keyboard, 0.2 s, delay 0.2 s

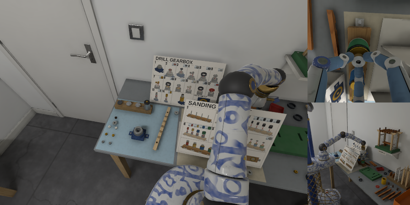R 506 668 472, 0 100 0, -62 0 -78, 21, tips 0 -19 146, 16 9 146, -16 9 146. Base. Camera 781, 0 78 63, 100 0 0

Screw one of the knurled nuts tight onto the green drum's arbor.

> z5 thumb 0 -2 0 index 1 1 0 middle -1 1 0
